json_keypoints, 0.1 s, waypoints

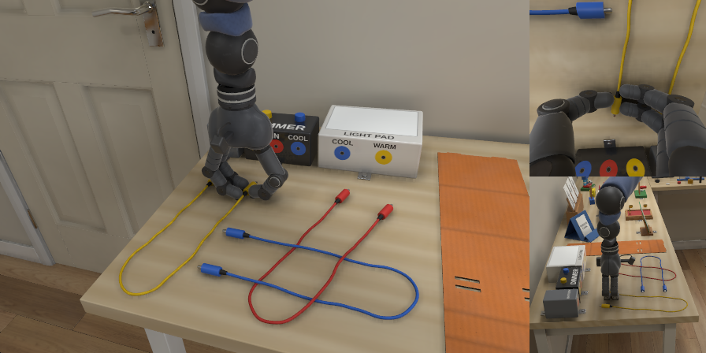R 752 65 762, -1 0 -100, -10 100 0, 8, tips 0 -17 158, 15 12 160, -15 14 160. Camera 269 -295 1191, 70 46 -55, 51 -86 -7
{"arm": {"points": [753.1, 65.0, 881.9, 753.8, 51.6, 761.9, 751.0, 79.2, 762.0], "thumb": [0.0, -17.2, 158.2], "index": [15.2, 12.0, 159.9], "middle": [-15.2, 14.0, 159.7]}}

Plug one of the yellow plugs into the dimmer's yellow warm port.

{"arm": {"points": [753.6, 64.3, 881.8, 753.9, 54.8, 761.8, 751.9, 74.7, 761.8], "thumb": [0.0, -1.5, 149.7], "index": [15.2, 0.4, 153.4], "middle": [-15.2, 0.9, 153.2]}}
